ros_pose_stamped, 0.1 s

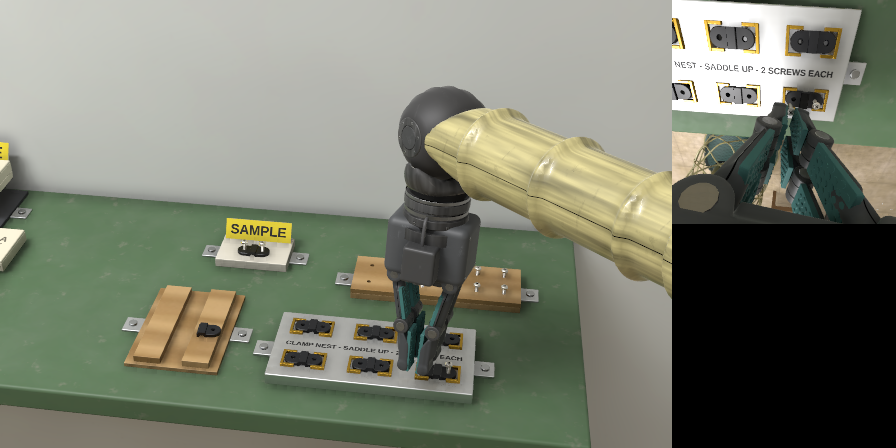R 776 -106 863, -17 -1 -99, 4 -100 0, 7. Camera -6 -358 1533, 77 34 -54, 41 -91 0
pose: {position: {x: 0.7759, y: -0.1059, z: 0.8626}, orientation: {x: 0.996, y: 0.020, z: -0.085, w: 0.002}}
gripper: {position: 0.0065}

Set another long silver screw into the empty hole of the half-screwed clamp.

pose: {position: {x: 0.7747, y: -0.1081, z: 0.8562}, orientation: {x: 0.996, y: 0.031, z: -0.089, w: 0.003}}
gripper: {position: 0.0040}
